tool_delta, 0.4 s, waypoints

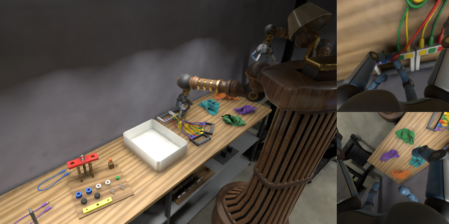R 783 644 1756, 0 100 0, -69 0 72, 163, tips 0 -148 155, 80 0 179, 0 35 132, -80 0 179. L 186 1124 1778, -9 100 2, -22 0 -97, 163, tips 0 148 155, 15 -1 178, 0 -34 132, -13 1 177. Base. Camera 1170, 3 54 84, 100 -5 0

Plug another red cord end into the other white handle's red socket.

R500500501500500500499t500500500i500500500m500500500r500500500 L501499503500499509501t500500500i486501493m500501500r514499492 B500500500
